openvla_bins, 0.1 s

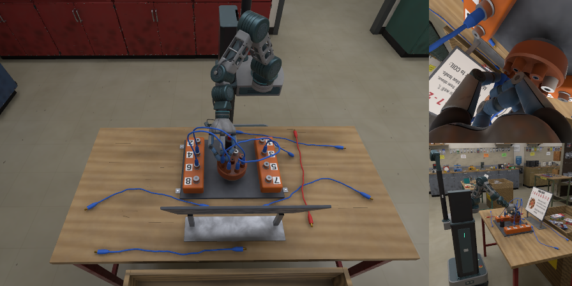R 32 58 1010, 0 100 4, 100 1 -2, 10, tips 0 -12 157, -15 0 130, 0 16 158, 23 0 97. Base. Camera 990, 0 -62 -78

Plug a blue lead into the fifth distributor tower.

128 129 129 128 128 128 1 128 128 128 128 128 128 128 128 128 128 128 128 128 128 128
